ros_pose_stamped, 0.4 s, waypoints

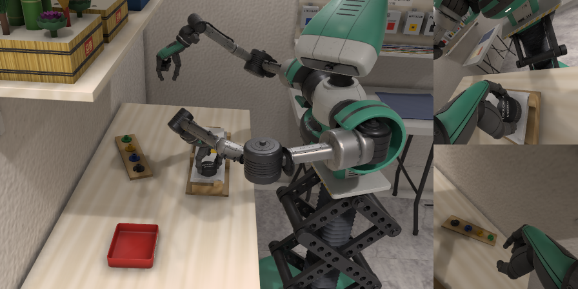R 541 -381 273, 1 1 -100, 100 1 1, 17, tips 15 24 124, 15 68 126, 6 43 74, -10 40 66, -21 39 60. L 427 -63 79, 1 0 -100, 87 49 1, 50, tips 14 -13 124, 24 -78 125, 6 -78 125, -10 -41 57, -22 -42 51. Base. Camera 613 1098 864, -15 -85 -51, -99 15 4
right_pose: {position: {x: 0.5411, y: -0.3806, z: 0.2730}, orientation: {x: -0.704, y: -0.711, z: -0.009, w: 0.001}}
right_gripper: {position: 0.0165}
right_thumb: {thumb_x: 0.0148, thumb_y: 0.0244, thumb_z: 0.1244}
right_index: {index_x: 0.0153, index_y: 0.0684, index_z: 0.1259}
right_middle: {middle_x: 0.0061, middle_y: 0.0434, middle_z: 0.0741}
right_ring: {ring_x: -0.0100, ring_y: 0.0403, ring_z: 0.0659}
right_little: {little_x: -0.0214, little_y: 0.0391, little_z: 0.0598}
left_pose: {position: {x: 0.4267, y: -0.0632, z: 0.0791}, orientation: {x: 0.504, y: 0.864, z: 0.004, w: 0.005}}
left_gripper: {position: 0.0501}
left_thumb: {thumb_x: 0.0138, thumb_y: -0.0129, thumb_z: 0.1244}
left_index: {index_x: 0.0238, index_y: -0.0780, index_z: 0.1254}
left_middle: {middle_x: 0.0057, middle_y: -0.0780, middle_z: 0.1250}
left_ring: {ring_x: -0.0101, ring_y: -0.0413, ring_z: 0.0567}
left_little: {little_x: -0.0217, little_y: -0.0418, little_z: 0.0513}
base: {forward: 0.0000, left: 0.0000, turn_left: 0.000}

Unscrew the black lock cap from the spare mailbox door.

right_pose: {position: {x: 0.5415, y: -0.3804, z: 0.2733}, orientation: {x: -0.704, y: -0.711, z: -0.008, w: 0.001}}
right_thumb: {thumb_x: 0.0148, thumb_y: 0.0242, thumb_z: 0.1244}
right_index: {index_x: 0.0151, index_y: 0.0688, index_z: 0.1259}
right_middle: {middle_x: 0.0060, middle_y: 0.0433, middle_z: 0.0738}
right_ring: {ring_x: -0.0101, ring_y: 0.0406, ring_z: 0.0658}
right_little: {little_x: -0.0211, little_y: 0.0391, little_z: 0.0598}
left_pose: {position: {x: 0.4285, y: -0.0616, z: 0.0798}, orientation: {x: 0.101, y: 0.995, z: 0.000, w: 0.006}}
left_gripper: {position: 0.0355}
left_thumb: {thumb_x: 0.0187, thumb_y: -0.0459, thumb_z: 0.1173}
left_index: {index_x: 0.0219, index_y: -0.0603, index_z: 0.1222}
left_middle: {middle_x: 0.0062, middle_y: -0.0623, middle_z: 0.1207}
left_ring: {ring_x: -0.0102, ring_y: -0.0424, ring_z: 0.0562}
left_little: {little_x: -0.0214, little_y: -0.0419, little_z: 0.0509}
